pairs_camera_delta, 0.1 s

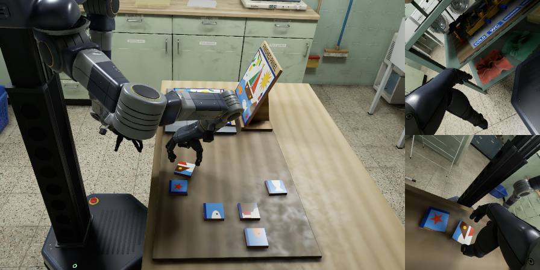R -53 76 1019, -5 81 59, -96 -19 19, 63, tips 15 8 124, 24 86 125, 7 86 125, -10 40 66, -22 39 60. L -368 72 1632, -5 81 59, -100 -1 -7, 96, tips 15 12 123, 21 -106 124, 4 -106 125, -13 -107 122, -28 -104 102. Base. Camera 1541, 5 -81 -59

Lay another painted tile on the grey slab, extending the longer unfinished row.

R: position x=-1 y=+13 z=+9 grip=-1 thumb thumb_x=+0 thumb_y=+0 thumb_z=+0 index index_x=+0 index_y=+0 index_z=+0 middle middle_x=+0 middle_y=-1 middle_z=+0 ring ring_x=+0 ring_y=+0 ring_z=+0 little little_x=+0 little_y=+0 little_z=+0 | L: position x=+0 y=+0 z=+0 | base forward=+0 left=+0 turn_left=+0.0
